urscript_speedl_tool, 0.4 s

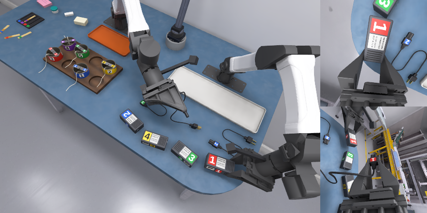R 98 488 297, 41 24 -88, -19 -92 -34, 20. L 262 630 160, -33 94 -3, 33 14 93, 45. Camera 687, 5 85 52, 100 -6 0

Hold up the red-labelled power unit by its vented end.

speedl(in_tool([-0.002, 0.005, 0.001, 0.01, -0.02, 0.01]), a=5) # right
rq_move(221) # right
speedl(in_tool([0.123, -0.037, -0.146, 0.51, 0.00, 1.14]), a=5) # left
rq_move(137) # left
